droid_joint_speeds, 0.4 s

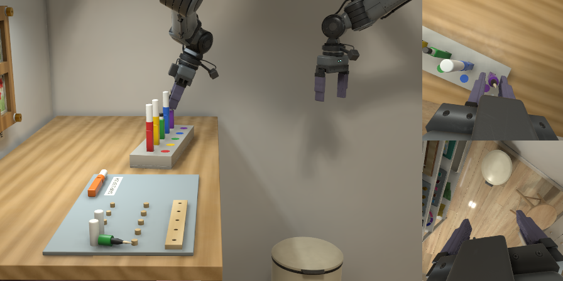R joints -58 12 -3 122 -8 -64 29, 80 -250 139, 0 0 -100, -17 -99 0, 94. L joints 27 9 -64 67 -31 -78 137, 449 65 113, 26 29 -92, 74 -67 0, 30. Torso joints 696. Base. Camera -761 1309 437, 63 -74 -25, -76 -65 0

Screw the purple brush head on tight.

[0.00, 0.00, 0.00, 0.00, 0.00, 0.00, 0.00, 0.00, -0.21, -0.16, 0.99, -0.16, -0.57, 0.17, -0.07, 0.69, 0.000, 0.000, 0.000, 0.000]
